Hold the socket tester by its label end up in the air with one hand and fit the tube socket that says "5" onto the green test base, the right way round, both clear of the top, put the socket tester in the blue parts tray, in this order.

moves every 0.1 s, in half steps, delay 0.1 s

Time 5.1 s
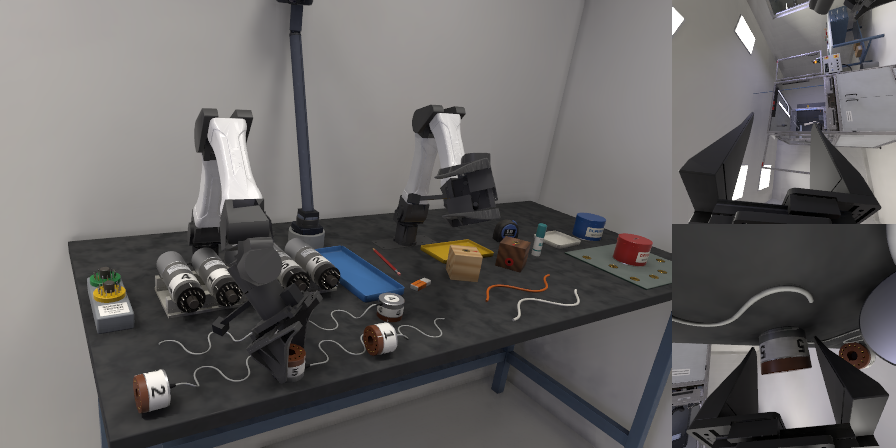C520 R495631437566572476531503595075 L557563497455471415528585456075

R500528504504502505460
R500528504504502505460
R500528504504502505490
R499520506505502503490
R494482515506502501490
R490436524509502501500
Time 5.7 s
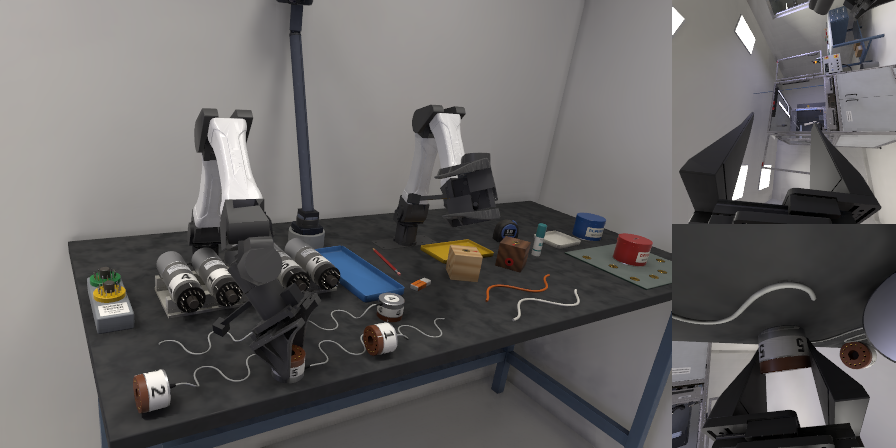C520 R495631437566571476531503595054 L557563497455471415528585456075

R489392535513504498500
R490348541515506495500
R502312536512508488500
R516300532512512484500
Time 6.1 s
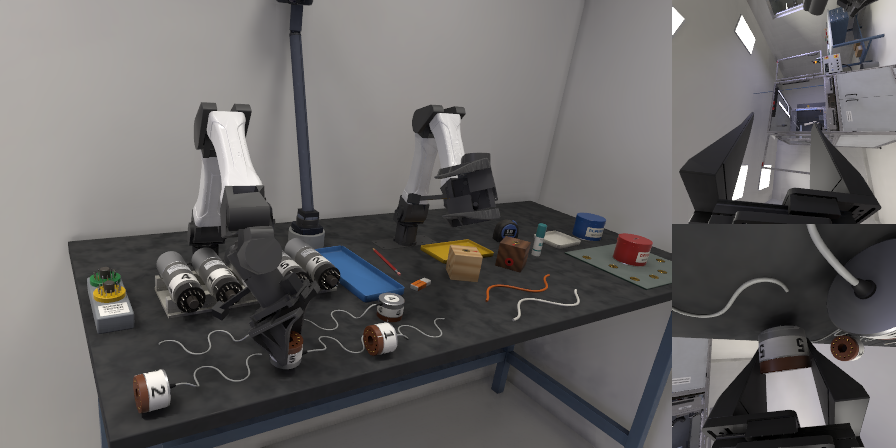C520 R493623440564574480533497594054 L557563497455471415528585456075

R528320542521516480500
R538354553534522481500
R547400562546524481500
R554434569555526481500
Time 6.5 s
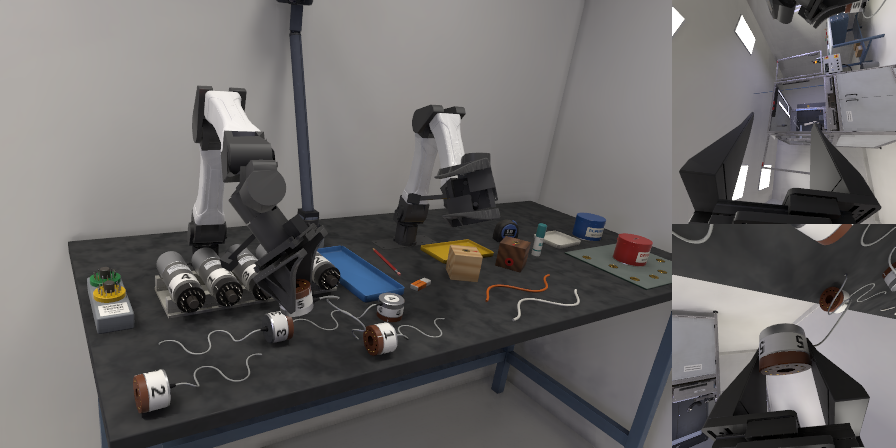C520 R496600441568570477540491591054 L557563497455471415528585456075

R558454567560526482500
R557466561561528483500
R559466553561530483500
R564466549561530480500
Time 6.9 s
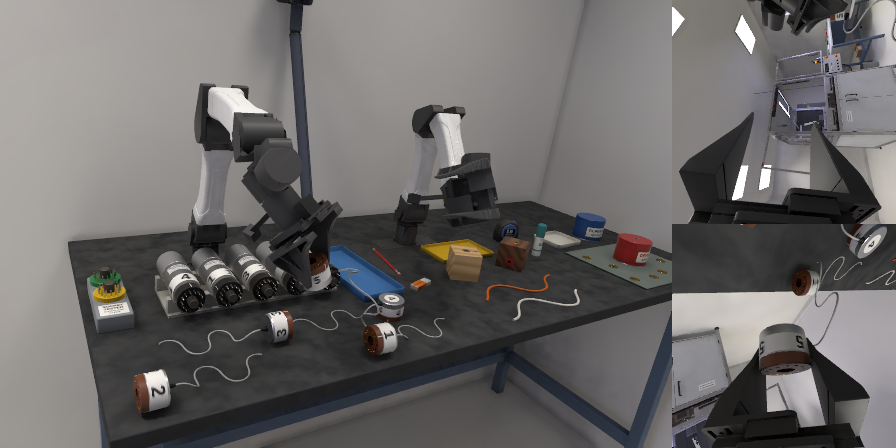C520 R503592448571569484548470582054 L557563497455471415528585456075

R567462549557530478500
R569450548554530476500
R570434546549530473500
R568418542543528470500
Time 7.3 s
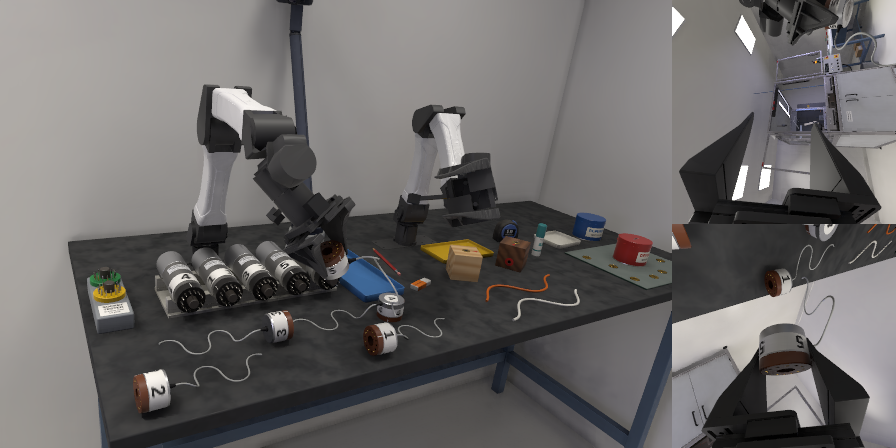C520 R510588454574567490556449565054 L557563497455471415528585456075

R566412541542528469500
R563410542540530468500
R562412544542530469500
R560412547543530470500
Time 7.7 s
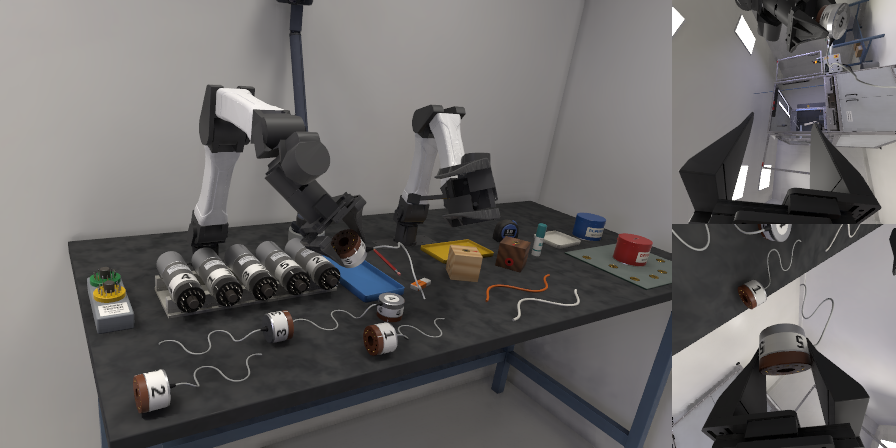C520 R518584460577563493559432544054 L557563497455470416528585456075

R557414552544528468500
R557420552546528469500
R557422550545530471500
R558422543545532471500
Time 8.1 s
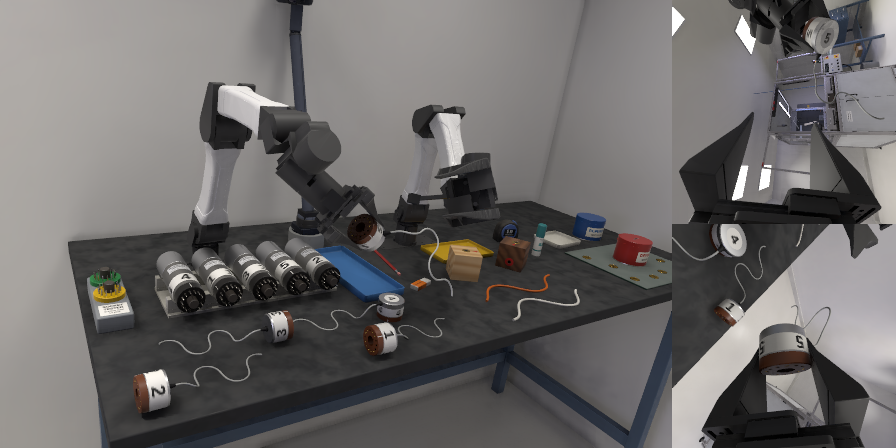C520 R526577466582557494557420517054 L557563497455470416528585456075

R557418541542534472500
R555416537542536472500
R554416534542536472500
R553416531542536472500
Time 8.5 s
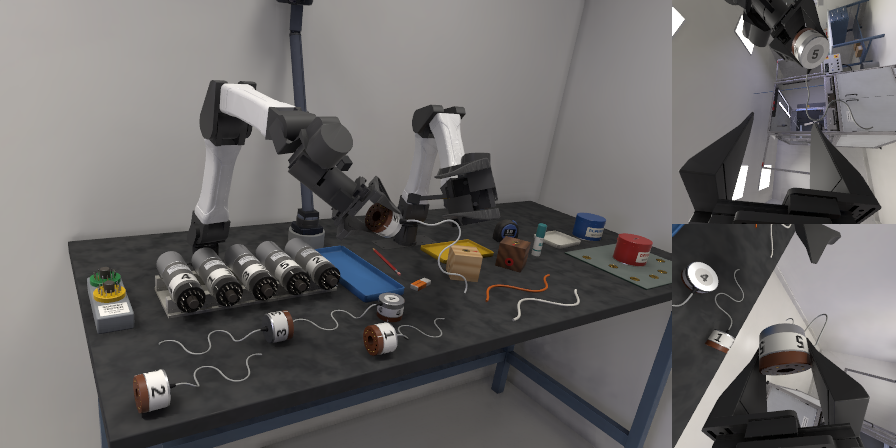C520 R533572472585552495552415495054 L557563497455470416528585456075

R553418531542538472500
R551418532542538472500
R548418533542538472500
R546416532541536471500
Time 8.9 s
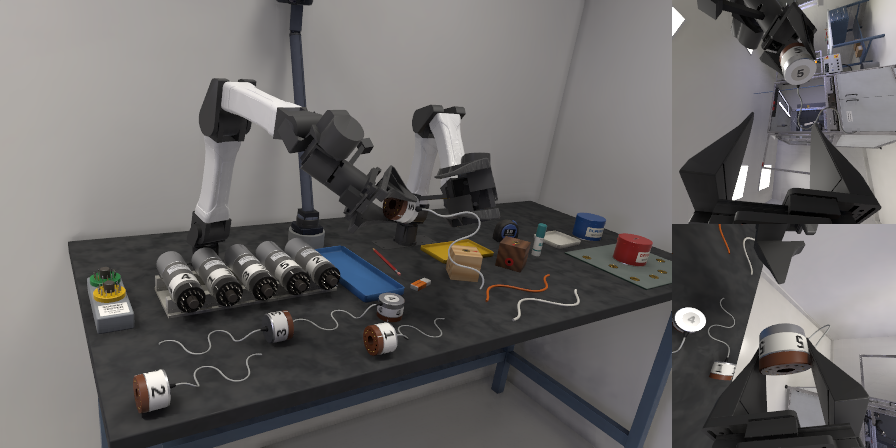C520 R541565478589546493541415466054 L557563497455470416528585456075

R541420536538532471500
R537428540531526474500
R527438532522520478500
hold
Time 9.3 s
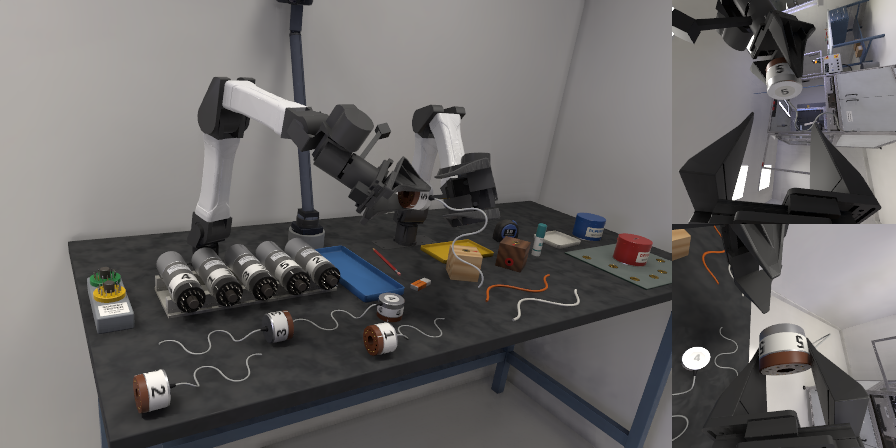C520 R547561484591542491532420449054 L557563497455470416528585456075

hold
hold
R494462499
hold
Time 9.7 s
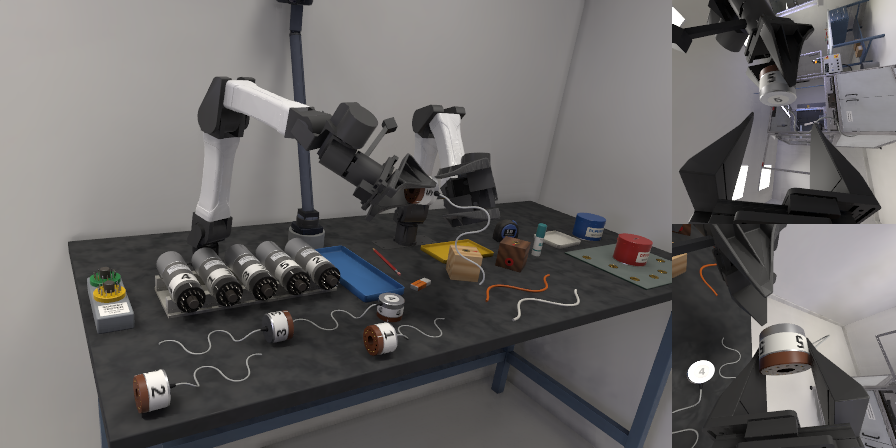C520 R549559485591540490528422444054 L557563497455470416528585456075

hold
hold
hold
hold
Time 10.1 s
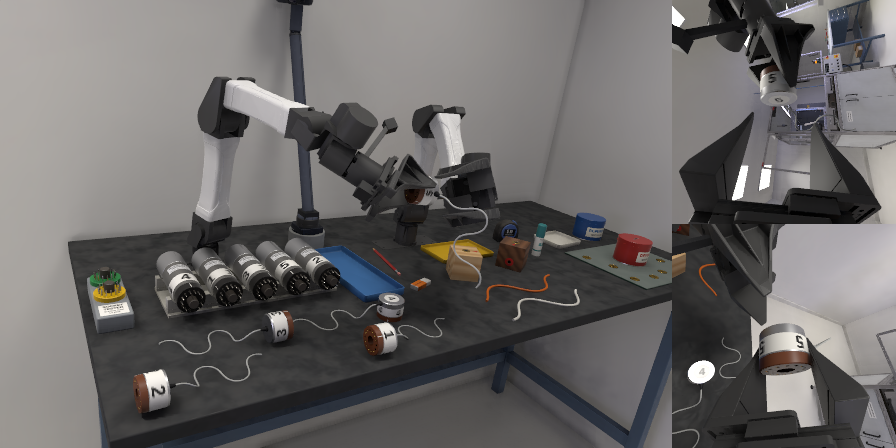C520 R549559485591540490528423443054 L557563497455470416528585456075

hold
hold
hold
hold
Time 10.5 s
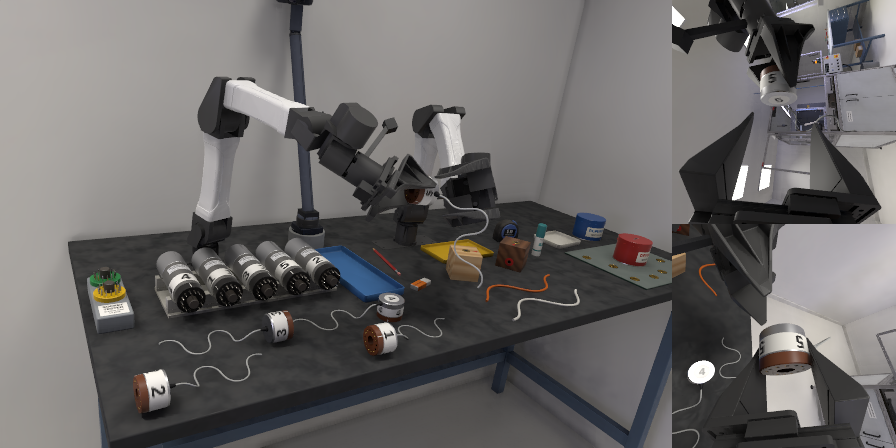C520 R549559485591540490528423443054 L557563496455470416528585455075

hold
hold
hold
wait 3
L484486495489516503500
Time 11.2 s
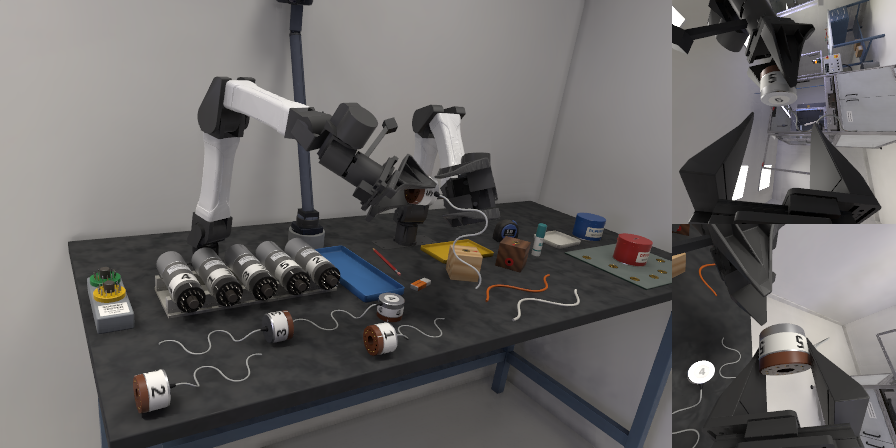C520 R549559485591540490528423443054 L557563496455470416528585455075

L475480495483524506500
L471484485482530508500
L470490480484532507500
L470488476485528505500
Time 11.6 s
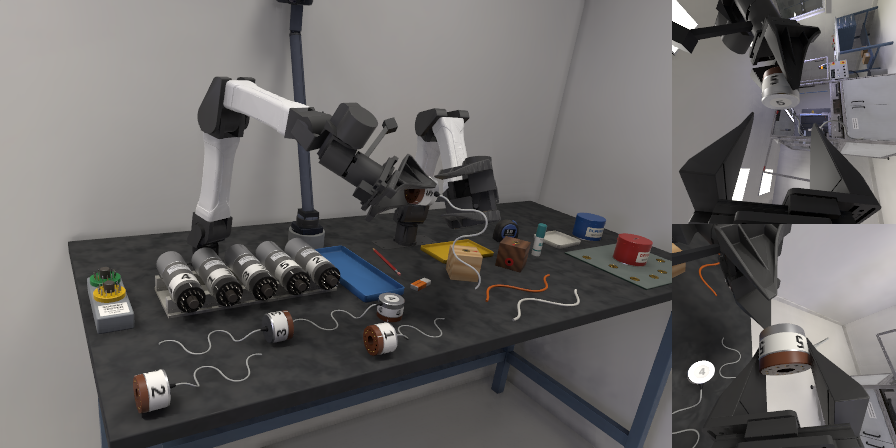C520 R549559485591540490528423443054 L555563494451466420522584450075

L470480468485522505500
L462478462488514505500
L451480457491510507500
L443486459
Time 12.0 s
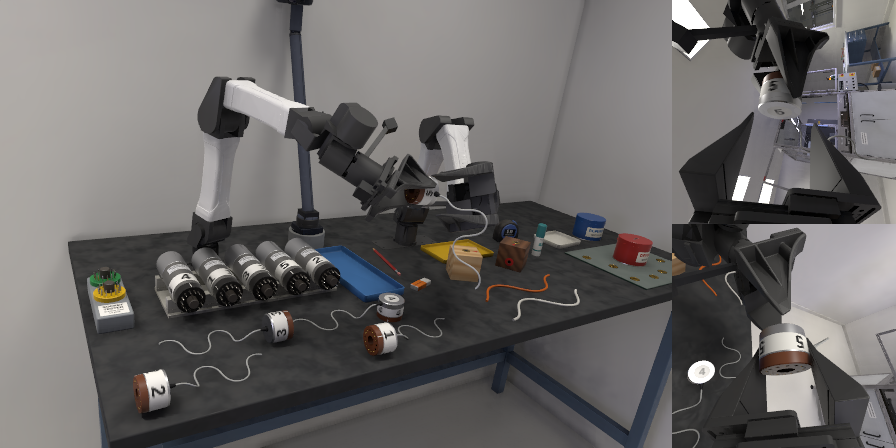C520 R549559485591540490528423443054 L552561489445461426516582444075

L446494461499504506500
L464502467
hold
L499510474
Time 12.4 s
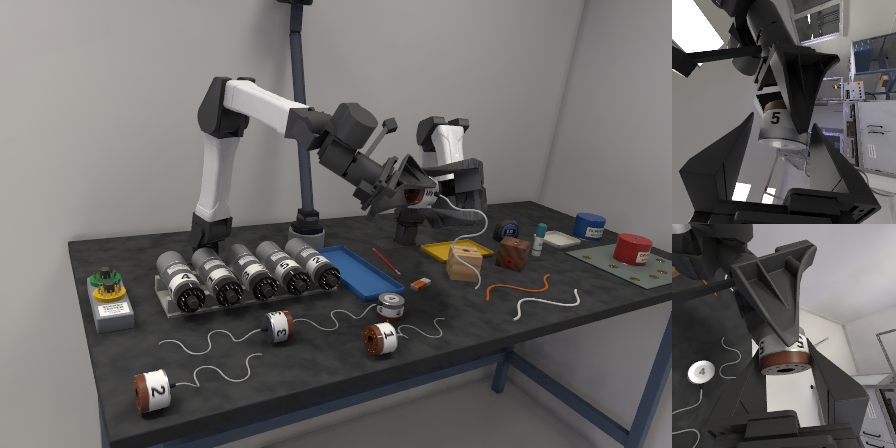C520 R549559485591540490528423443054 L543558487442457431512580441075

hold
L504512477503496502460
L503512479503496502460
L502512480504496500460
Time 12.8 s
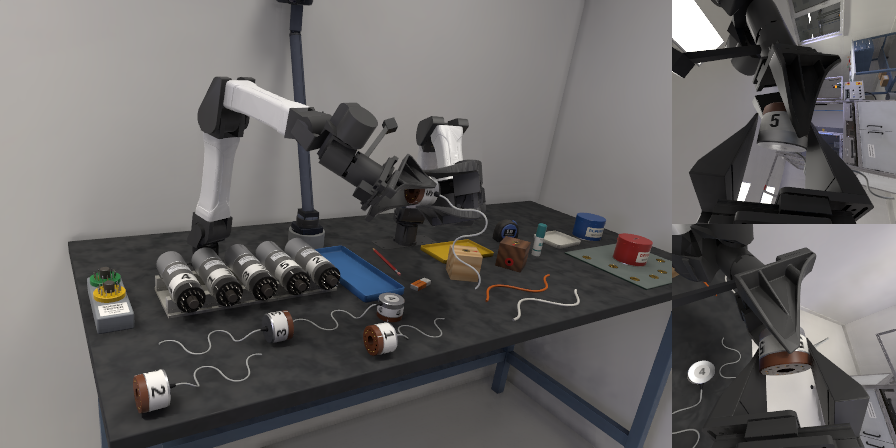C520 R549559485591540490528423443054 L543558486443457430512580441055

L502512480504496500490
L502512480504496500490
L502512480504496500490
hold
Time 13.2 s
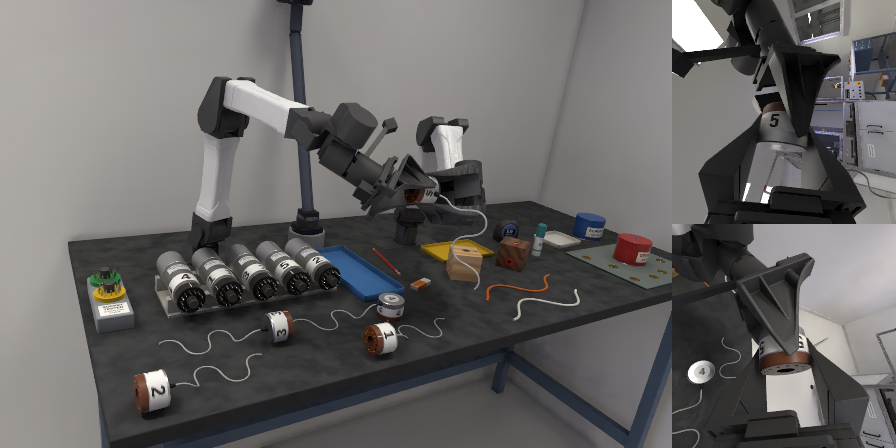C520 R549559485591540490528423443054 L543558486443457430512580441054

hold
hold
hold
R494462503493502489521
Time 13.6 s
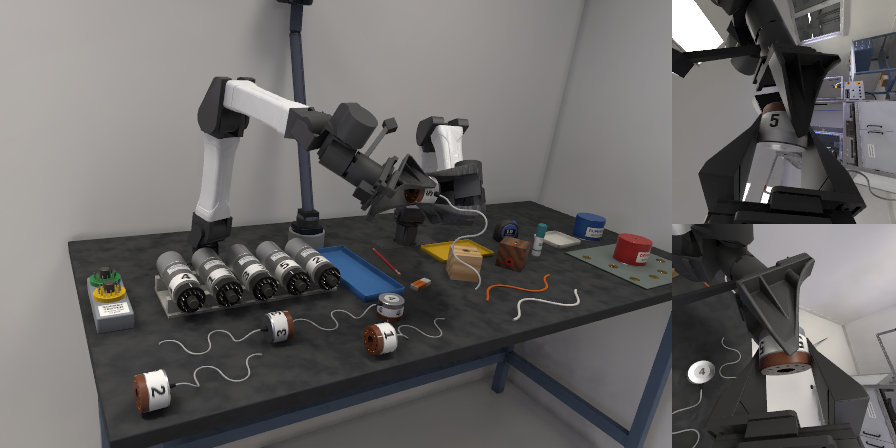C520 R549559485591540490528423443054 L543558486443457430512580441054

hold
hold
hold
R492470505
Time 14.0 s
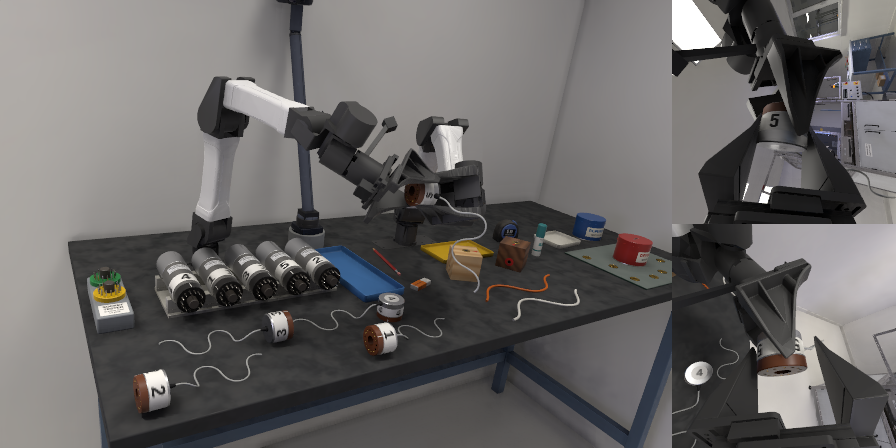C520 R549558485592539489527422444075 L543559486443458429512581443054

R467482508497498498500 L507512492502496497500
R426500512500490507500 L513518505505496491500
R386516516498484515500 L520534514515492483500
R354530516494480522500 L521550524524488475500
R343540521489476526500 L526558531532484470500
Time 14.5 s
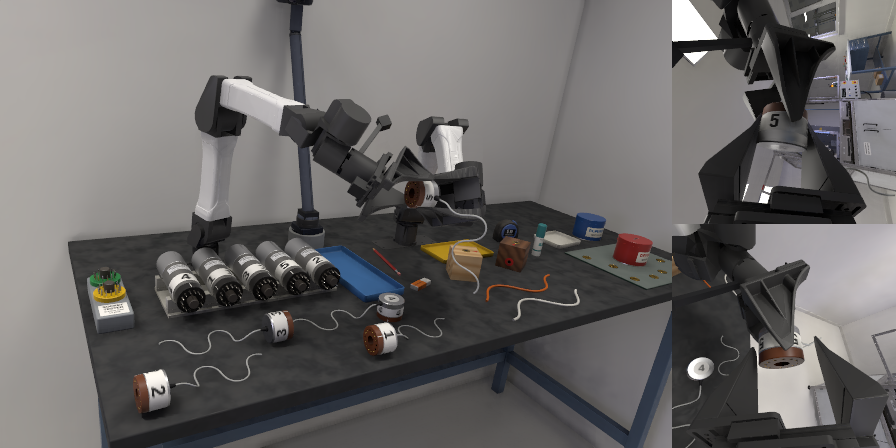C520 R544558483591540490528421445075 L544561485443461428514582444054

R345544534483472529500 L526548534532480465500
R353546541477468531500 L527546532531478463500
R356542543473466530500 L527556530535476460500
R358540539468468530500 L530568527538472460500
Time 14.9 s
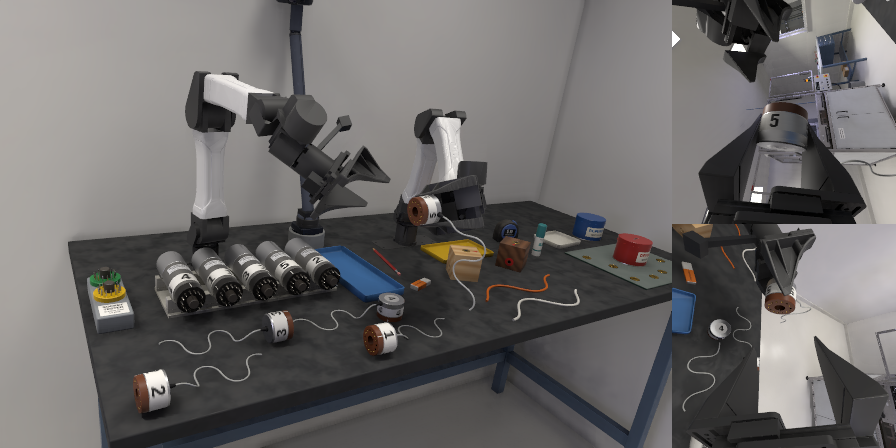C520 R523562481586549490540421453075 L547569489445480419528587459054

R360536533465468533500 L532574524541470459500
R361534527460468532500 L534570525541470459500
R362534525459468534500 L534560525539470458500
R361534523459468534500 L531552525536472459500
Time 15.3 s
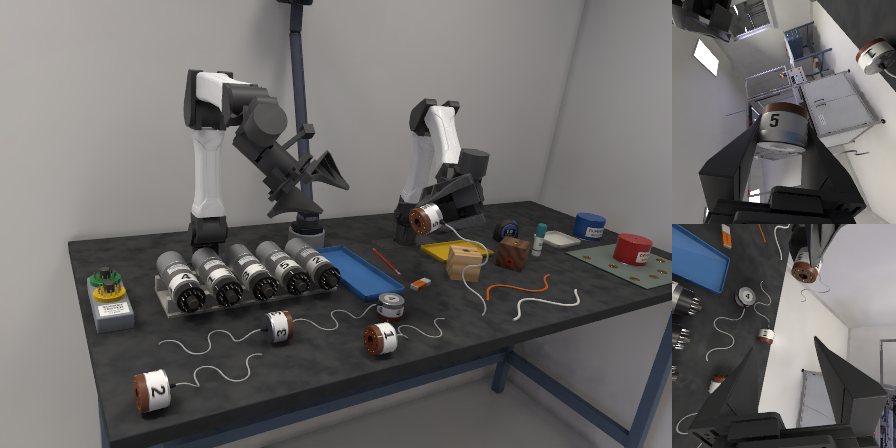C520 R504569481579561490556423468075 L550575492452501412546585476054

R359538523461468535500 L531544525534472458500
R356544524462468538500 L529540526534474458500
R355550526465468540500 L530532524533474457500
R356554527467468541500 L534530525530474457500
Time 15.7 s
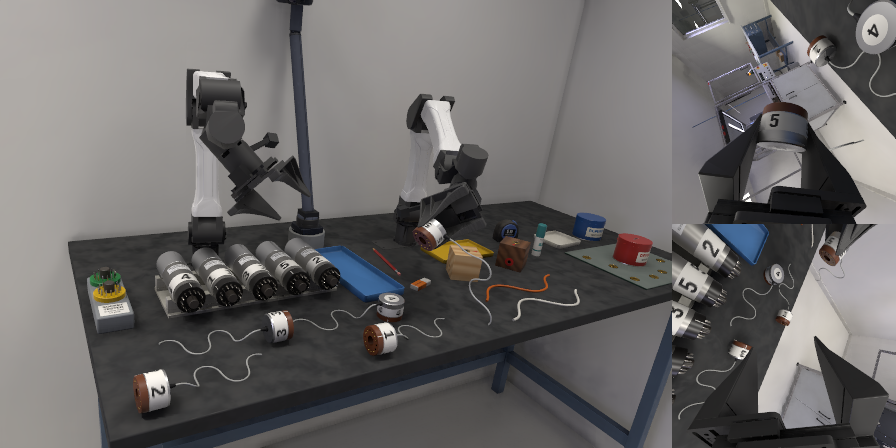C520 R485575481570570487568429486075 L553585495465525410561579498054

R359556526468468539500 L536534526533474457500
R360558524469468540500 L538542527534474458500
R362558521469468540500 L537548529536474459500
R365556516468468539500 L537550529538474460500
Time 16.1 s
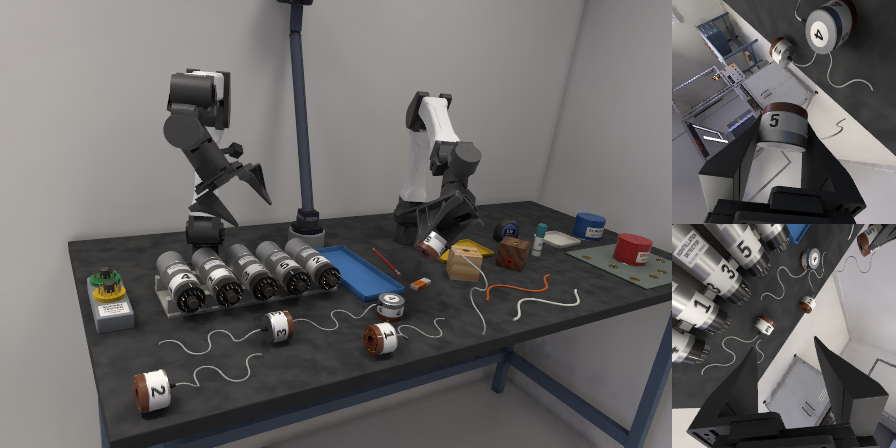C520 R465581481560578482579439503075 L556593498480545413573566518054

R365554513465468540500 L535552528539474458500
R363552508464468541500 L535552528539474458500
R361550499461468542500 L538554527539472458500
R360548494458468543500 L539558528541472459500
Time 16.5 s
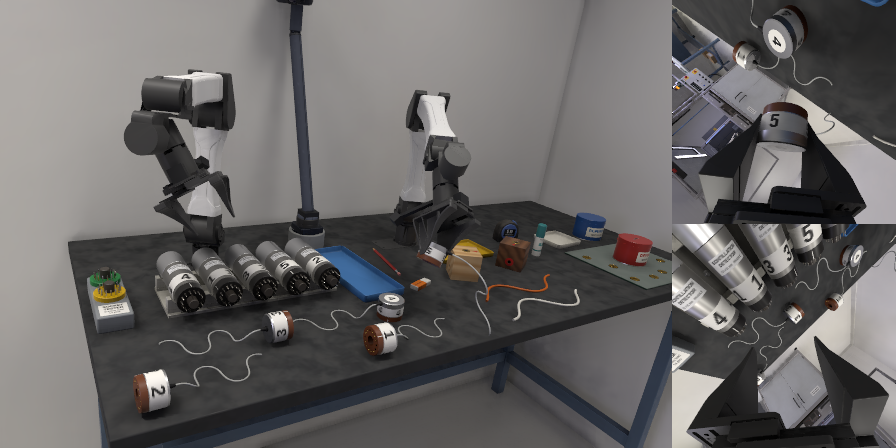C520 R447589481549583475587454518075 L559600502497561421579550535054

R357548487456468544500 L539558528541470459500
R355546482455466545500 L536552521537472461500
R356544480456466544500 L532548509530472464500
R360546478457468542500 L526560504523476469500
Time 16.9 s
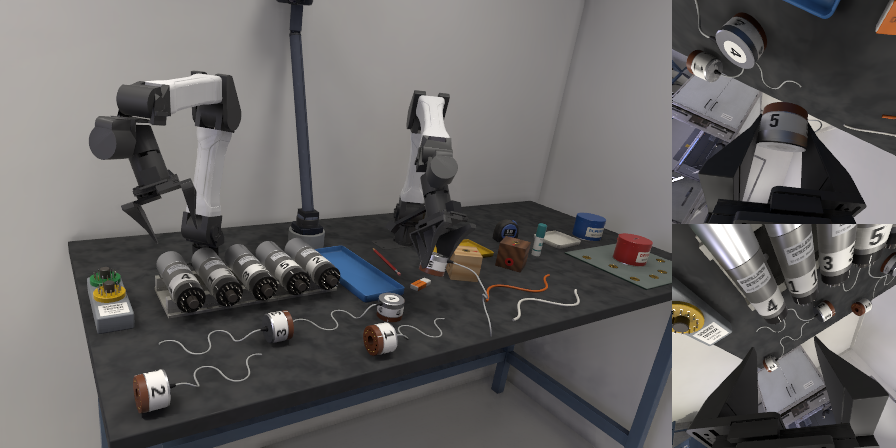C520 R428595481539586466591471531075 L562609506516573434582528551054

R361548476459470541500 L519584500518478473500
R367554477462474538500 L515604502515484479500
R373558476465480535500 L512614507511488486500
R398572480 L511614513508492491500
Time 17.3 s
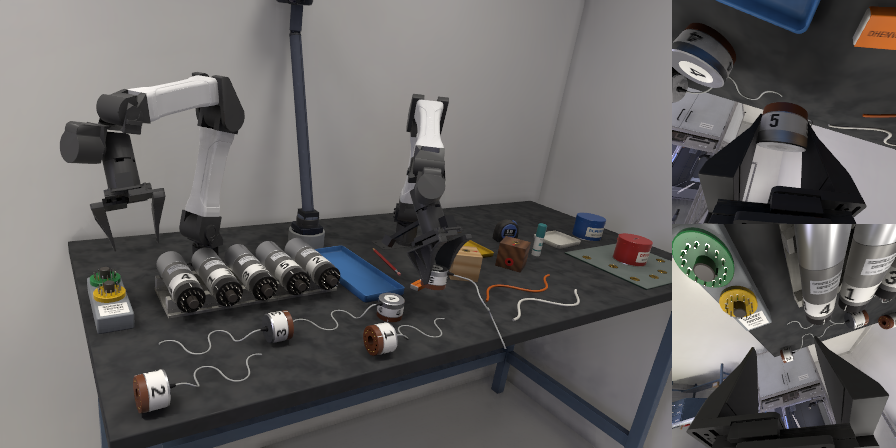C520 R408602480528585455591492542075 L564619507530578444580512559054

R435588487485486514500 L511602516507494492500
R467580492491488507500 L509572508503496495500
R488558493 L506544497
hold
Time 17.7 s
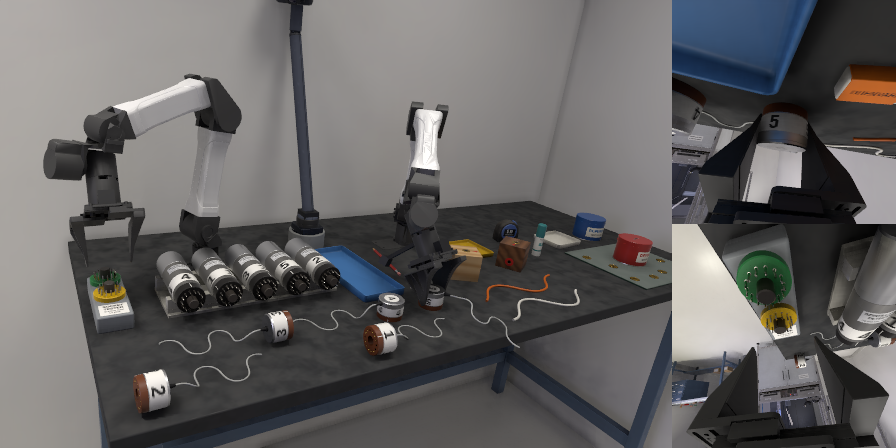C520 R397612481522584451589503546075 L565632509534579449579506561054

hold
hold
R498508492495498497500
hold
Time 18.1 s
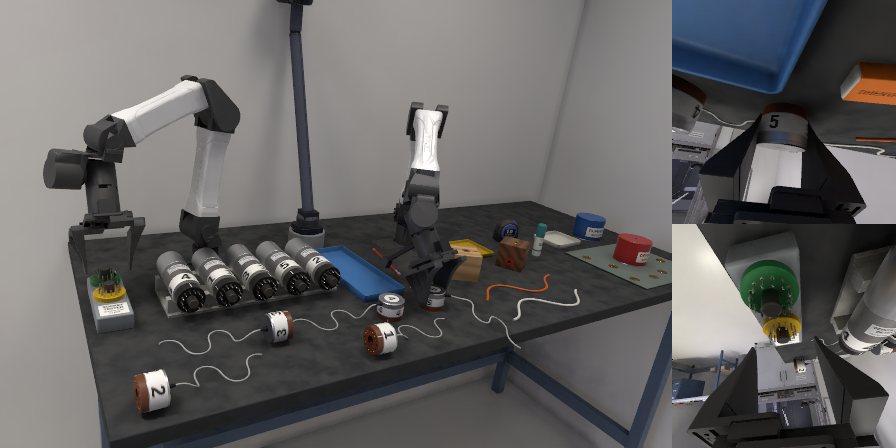C520 R396615480522584450588505547075 L565632509534579448579506561054

hold
L501524503503498499500
L500506500500500500521
L498502499
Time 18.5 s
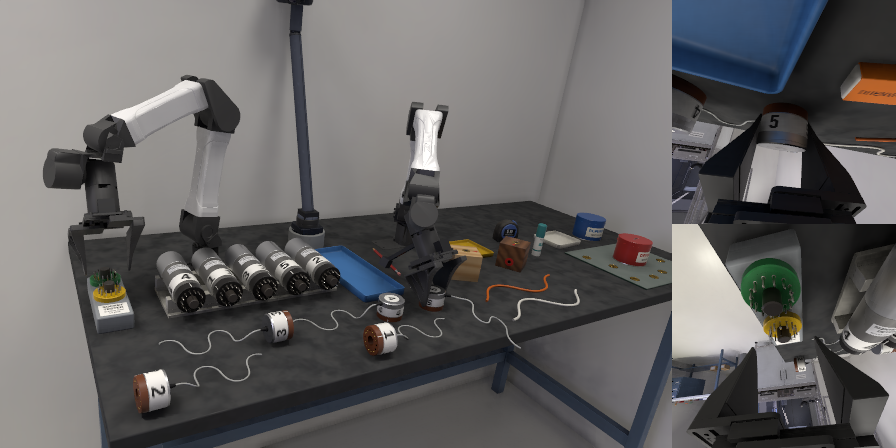C520 R396615480522584450588505547075 L565632509534578448579506561054

hold
R500510496
R499512495 L498500499
R494528490494502499500 L500478504500498500500
R489546487493506500500 L500452507499496497500
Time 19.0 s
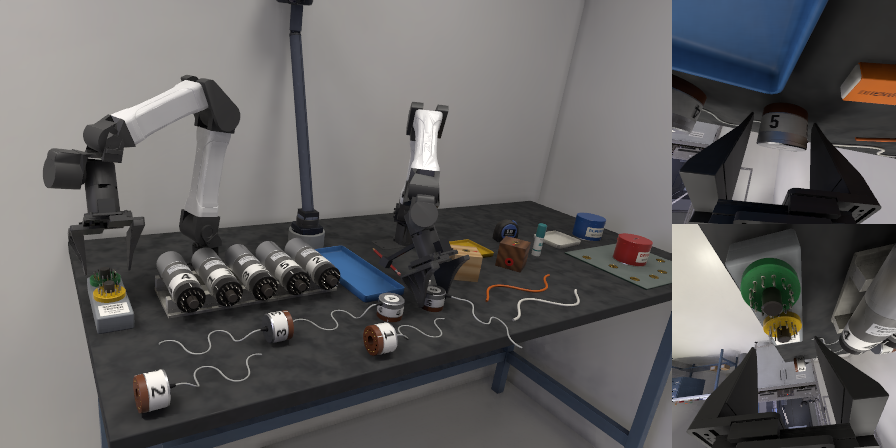C520 R396615480522584450588505547075 L565631509534578448579506561075

R488562486 L497436512
R490570485496506500500 L497420512
R491568483 L494412510
R494564483496504502500 L494414510
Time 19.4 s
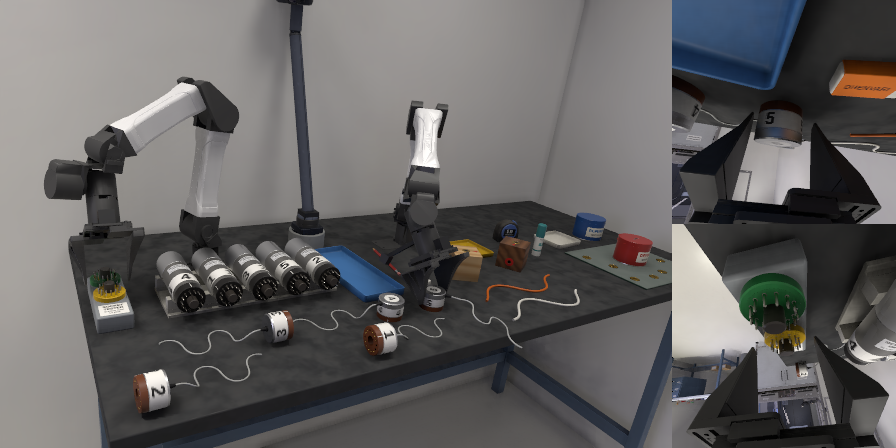C520 R396621479521583449588506546075 L565629511535580450579504562075

R500564488500502500500 L493420512493496500500
R506562494503502499500 L492426509493498500500
R506550497 L493438508
hold
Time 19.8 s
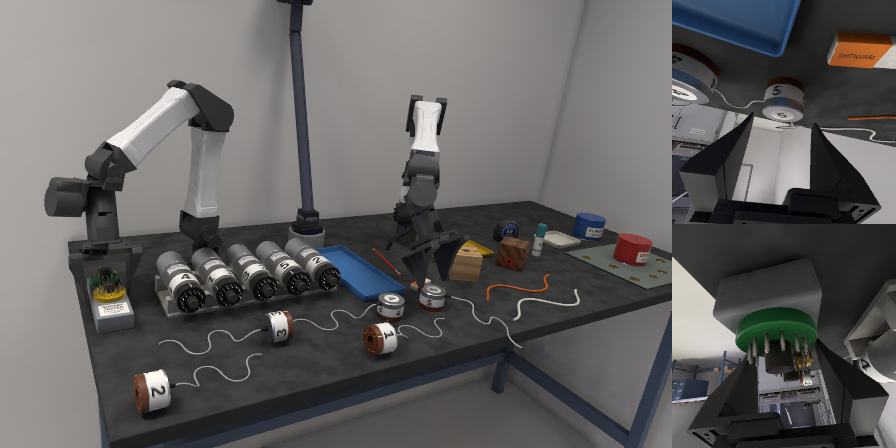C520 R396630479521583449589505546075 L564620511534578448579506561075

R499520497502502501500 L497462501
R497514498
R498514499503502499460
R500514500504502500460
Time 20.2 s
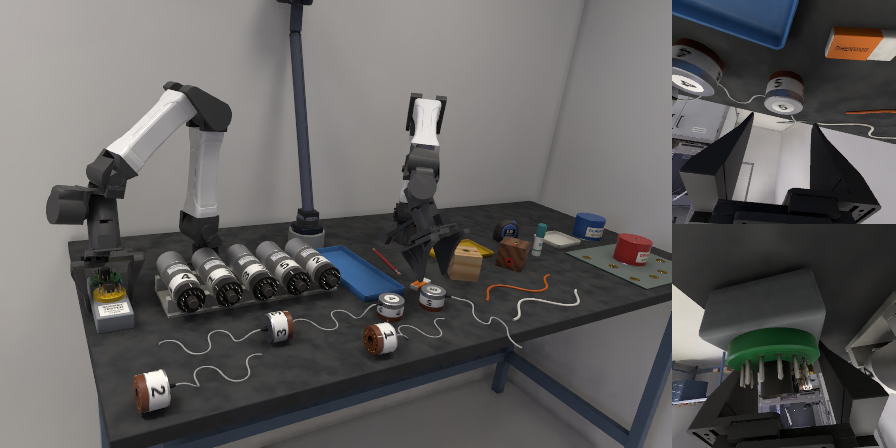C520 R396632478521583449589505546075 L564617512534578448579506561075

R499514502504502500460
R499514502504502500490
R502506501503500499490 L496470495492498502500
R511468502502498497490 L483470493488508512500
R521422501499496495500 L471468490483520520500
R534378501495490492500 L458464489479530532500
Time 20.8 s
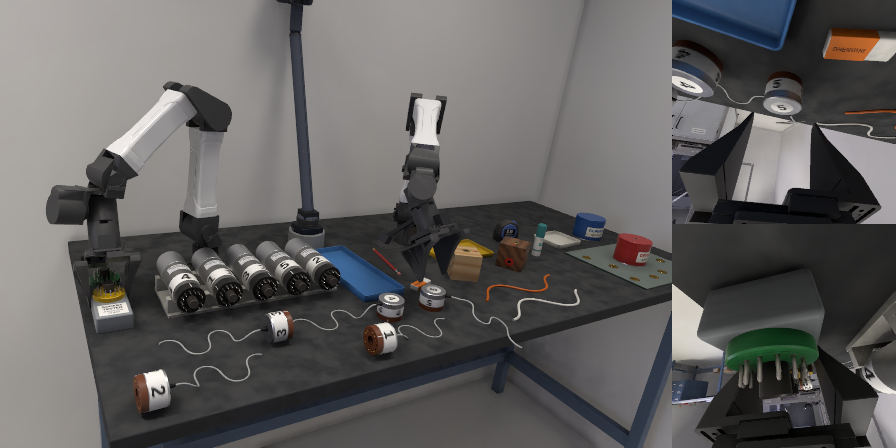C520 R396632478521583449589505546064 L564617512534579448579506561075

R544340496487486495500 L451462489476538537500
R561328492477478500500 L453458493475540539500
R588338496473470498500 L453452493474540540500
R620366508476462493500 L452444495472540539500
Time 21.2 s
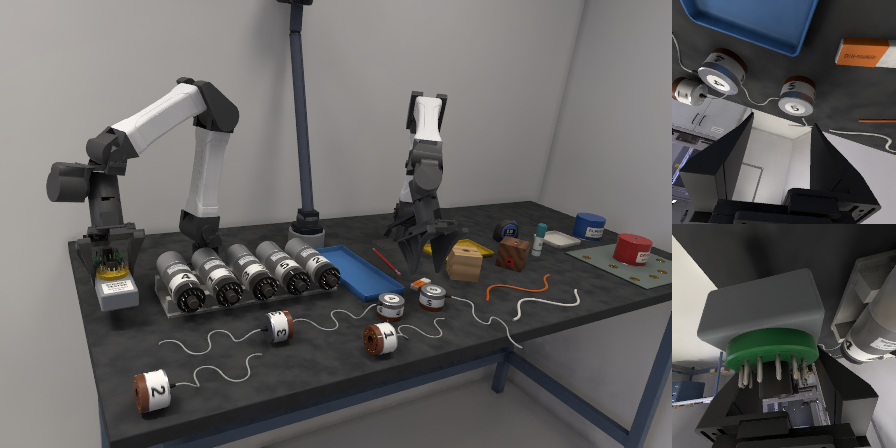C520 R399618478523583449588505548064 L559614512517578440583521551075

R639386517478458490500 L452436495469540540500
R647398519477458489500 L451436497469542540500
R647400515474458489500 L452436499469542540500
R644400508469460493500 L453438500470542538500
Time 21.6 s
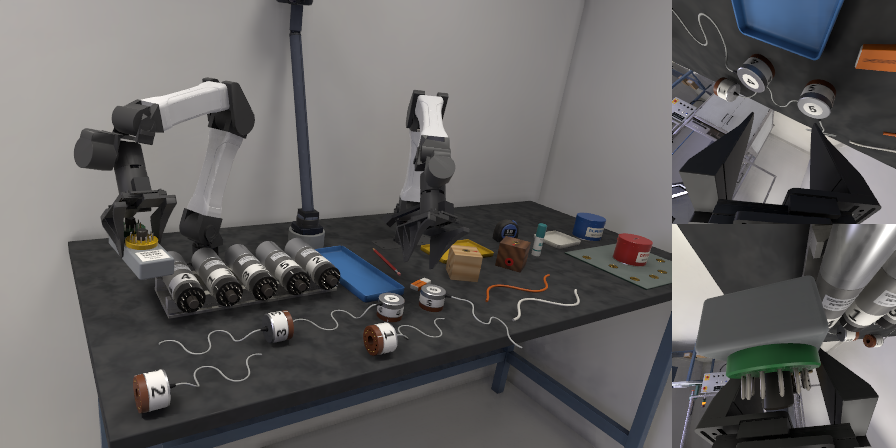C520 R415603481533579448578508562064 L555608512495573432584540536075

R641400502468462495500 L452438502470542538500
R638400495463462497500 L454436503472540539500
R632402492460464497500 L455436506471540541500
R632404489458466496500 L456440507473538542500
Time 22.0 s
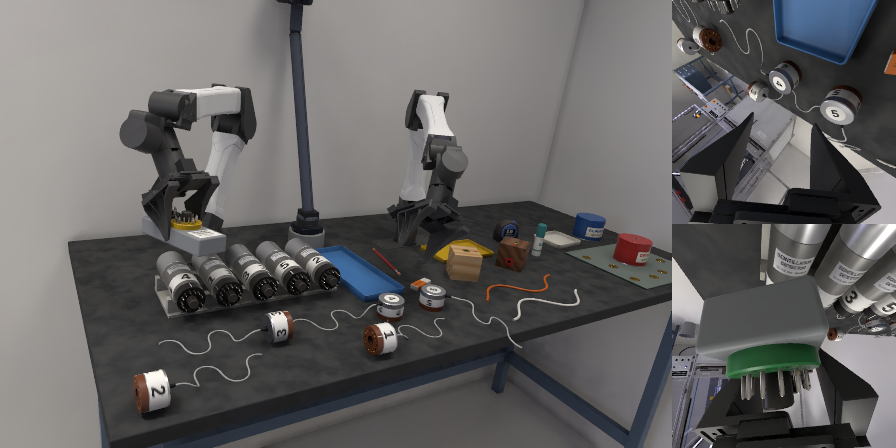C520 R436593483546573450562514577064 L550602511473563428580557519075

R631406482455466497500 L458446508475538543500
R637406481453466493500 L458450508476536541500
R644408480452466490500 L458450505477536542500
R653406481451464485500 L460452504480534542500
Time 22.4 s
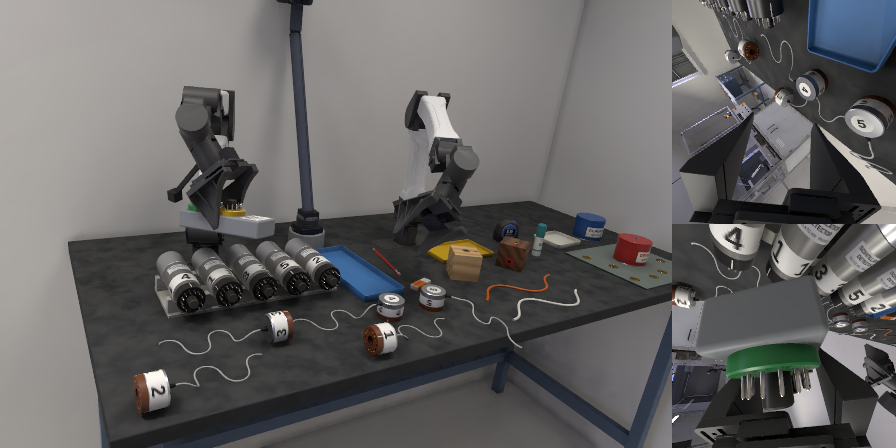C520 R457587487559568457541521589064 L546596512452550428570571502075

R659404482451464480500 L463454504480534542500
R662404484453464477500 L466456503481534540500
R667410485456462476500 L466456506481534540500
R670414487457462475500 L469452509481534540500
